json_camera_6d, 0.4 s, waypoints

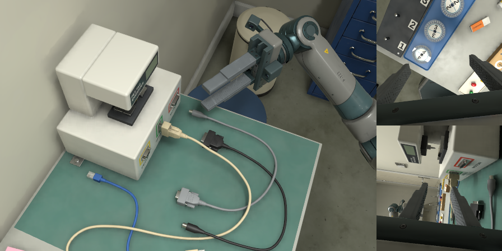R 42 -59 753, -78 54 -32, -1 50 86, 50. L -120 514 311, -4 54 84, -32 -80 50, 128. Camera 707, 5 -54 -84
{"right": {"position": [0.042, -0.059, 0.753], "rotation": [-0.628, -0.676, 0.385, -0.011, 0.502, 0.865], "gripper": 0.050}, "left": {"position": [-0.120, 0.514, 0.311], "rotation": [-0.945, 0.250, -0.211, -0.324, -0.802, 0.501], "gripper": 0.128}}

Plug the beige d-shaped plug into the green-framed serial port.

{"right": {"position": [0.044, -0.061, 0.751], "rotation": [-0.630, -0.675, 0.384, -0.013, 0.504, 0.864], "gripper": 0.050}, "left": {"position": [-0.120, 0.514, 0.311], "rotation": [-0.945, 0.249, -0.212, -0.324, -0.803, 0.501], "gripper": 0.128}}
